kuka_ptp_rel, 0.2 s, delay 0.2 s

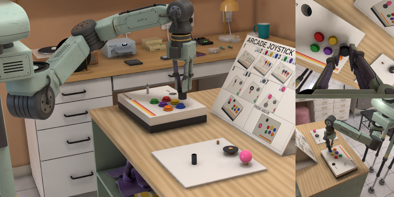R joints -44 110 75 94 -112 -103 97, 715 -57 134, 0 -1 -100, 47 -89 0, 23. Torso joints 585. Base. Camera -41 -1439 602, 39 87 -31, 90 -43 -5

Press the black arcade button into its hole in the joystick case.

PTP_REL {A1 -3.13, A2 -0.96, A3 0.18, A4 -3.20, A5 1.81, A6 -0.96, A7 6.57}
GRIP(0.2)
